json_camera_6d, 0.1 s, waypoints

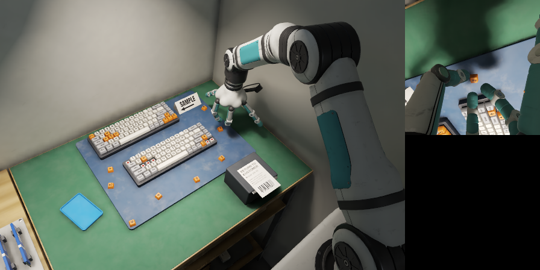R 87 -63 1158, -8 65 76, -59 58 -56, 28, tips 0 -21 146, 113 -37 129, 13 17 147, -14 19 148, -113 -37 129. Base. Camera 895, 5 -65 -75
{"arm": {"position": [0.087, -0.063, 1.158], "rotation": [0.800, 0.495, -0.339, -0.595, 0.579, -0.558], "gripper": 0.028, "thumb": [0.000, -0.021, 0.146], "index": [0.113, -0.037, 0.129], "middle": [0.013, 0.017, 0.147], "ring": [-0.014, 0.019, 0.148], "little": [-0.113, -0.037, 0.129]}, "base": [0.000, 0.000, 0.000]}

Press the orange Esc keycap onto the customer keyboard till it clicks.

{"arm": {"position": [0.071, -0.062, 1.154], "rotation": [0.817, 0.476, -0.324, -0.570, 0.592, -0.569], "gripper": 0.026, "thumb": [0.000, -0.021, 0.146], "index": [0.113, -0.037, 0.129], "middle": [0.013, 0.017, 0.147], "ring": [-0.013, 0.017, 0.147], "little": [-0.112, -0.036, 0.129]}, "base": [0.000, 0.000, 0.000]}
